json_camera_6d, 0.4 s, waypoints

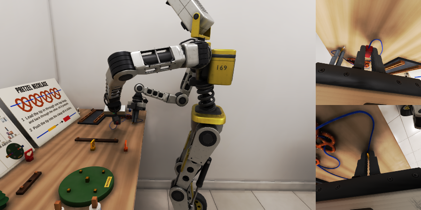R -151 100 1119, -14 99 3, 91 14 -38, 7. L -233 98 995, -7 68 73, -100 -1 -8, 15. Base. Camera 1208, 4 -96 -27
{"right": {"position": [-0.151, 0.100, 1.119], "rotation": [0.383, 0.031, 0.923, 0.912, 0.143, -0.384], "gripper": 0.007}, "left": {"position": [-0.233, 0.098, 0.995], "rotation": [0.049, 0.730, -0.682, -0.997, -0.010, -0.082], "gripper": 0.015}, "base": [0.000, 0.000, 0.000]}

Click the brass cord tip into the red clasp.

{"right": {"position": [-0.151, 0.099, 1.119], "rotation": [0.384, 0.032, 0.923, 0.912, 0.145, -0.384], "gripper": 0.000}, "left": {"position": [-0.188, 0.119, 1.037], "rotation": [-0.357, 0.698, -0.620, -0.918, -0.140, 0.371], "gripper": 0.000}, "base": [0.000, 0.000, -0.001]}
